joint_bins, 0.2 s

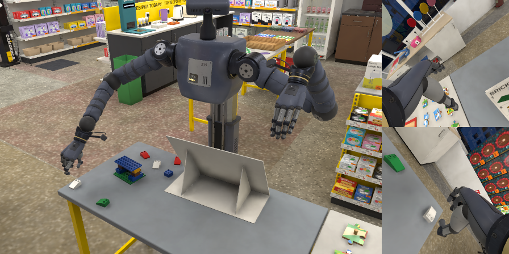R joints 37 57 -60 85 35 -33 25, 595 -373 80, 16 -16 -97, 95 28 11, 35, tips 15 13 110, 15 81 111, 6 44 75, -10 40 66, -21 39 60. L joints -3 67 48 119 78 -103 12, 381 477 443, 0 0 -100, -100 0 0, 96, tips 15 12 123, 21 -106 124, 4 -106 125, -13 -107 122, -28 -104 102. Torso joints 777. Base. Camera 1286 760 907, -73 -51 -45, -56 83 -2

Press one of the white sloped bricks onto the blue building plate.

134 120 126 111 151 120 126 93 128 128 128 128 128 128 128 128 128 128 128 128 128 128 128 128 128 128 128 128 128 128 255 128 128 128 128 128 128 128 128 128 128 128 128 128 128 128 128 128 128 128
